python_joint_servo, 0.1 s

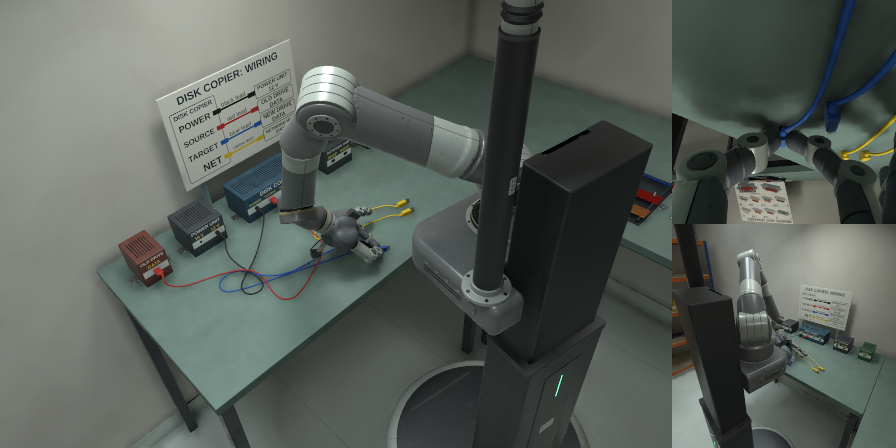R joints -63 53 -24 115 -21 58 48, 364 122 23, -15 -66 -74, 96 -28 5, 3, tips 0 -15 175, 30 113 167, 0 11 178, -30 113 166. Torso joints 841. Base. Camera -544 704 1082, 66 -35 -67, -53 -84 -9
arm.servo_j([-1.096, 0.928, -0.422, 2.015, -0.363, 1.019, 0.832])
arm.gripper.move(0.003)
arm.move_thumb(0.000, -0.015, 0.175)
arm.move_index(0.030, 0.113, 0.167)
arm.move_middle(0.000, 0.011, 0.178)
arm.move_ring(-0.030, 0.113, 0.166)
torso.move(0.841)
base.move(0.000, 0.000, 0.000)

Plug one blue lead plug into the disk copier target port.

arm.servo_j([-1.092, 0.931, -0.419, 2.014, -0.362, 1.019, 0.826])
arm.gripper.move(0.000)
arm.move_thumb(0.000, -0.004, 0.170)
arm.move_index(0.030, 0.109, 0.169)
arm.move_middle(0.000, -0.006, 0.169)
arm.move_ring(-0.030, 0.105, 0.171)
